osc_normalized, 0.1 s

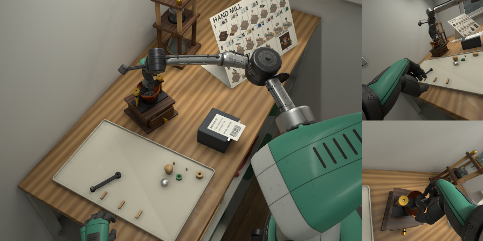R 618 -432 1016, 1 -1 -100, 51 -86 1, 18, tips 17 23 107, 17 68 108, 6 44 68, -9 41 61, -21 40 55. L 564 85 968, 1 -55 -83, -41 76 -51, 16, tips 15 -32 124, 21 -62 125, 4 -62 125, -13 -63 122, -28 -65 109. Base. Camera 256 473 2004, 16 -61 -78, -97 -25 -1

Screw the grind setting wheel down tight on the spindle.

[-0.004, 0.005, 0.001, 0.006, 0.003, -0.322, 0.93, -0.001, 0.007, -0.002, -0.001, -0.007, -0.003, 0.000, 0.000, -0.009, 0.000, 0.003, -0.007, 0.000, 0.000, 0.000, 0.000, 0.000, 0.000, 0.000, 0.000, 0.000, 0.67, 0.000, 0.000, 0.000, 0.000, 0.000, 0.000, 0.000, 0.000, 0.000, 0.000, 0.000, 0.000, 0.000, 0.000, 0.000, 0.000, 0.000, 0.000]
